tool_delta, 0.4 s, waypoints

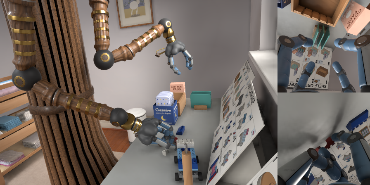R 97 508 831, 82 57 5, 57 -82 3, 0, tips 0 33 118, 40 1 182, 0 -4 157, -41 3 184. L 243 260 1256, 31 95 2, -66 20 73, 80, tips 0 50 179, 50 0 179, 0 -50 179, -50 0 179. Camera 526, -4 29 96, 99 13 0

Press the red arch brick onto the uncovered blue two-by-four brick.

R500498500500500500500t500501503i509499498m500491493r487498499 L498499500500500500501t500500500i500500500m500500500r500500500
